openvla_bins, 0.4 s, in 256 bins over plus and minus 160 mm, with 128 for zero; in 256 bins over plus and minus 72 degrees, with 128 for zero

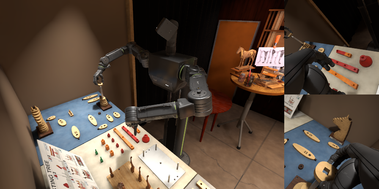R -366 -96 1267, 15 93 33, -76 32 -56, 35, tips 14 15 104, 19 63 106, 5 62 105, -8 36 48, -18 35 44. L -43 196 824, 2 86 51, 18 50 -85, 55, tips 13 -5 104, 20 -73 105, 5 -73 105, -8 -34 55, -18 -33 50. Base. Camera 789, -2 -86 -51

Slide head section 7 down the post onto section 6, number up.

128 141 136 128 128 128 65 128 128 128 128 128 127 128 128 128 128 128 128 128 128 127 128 128 128 128 128 128 177 128 128 128 128 128 128 128 128 128 128 128 128 128 128 128 128 128 128
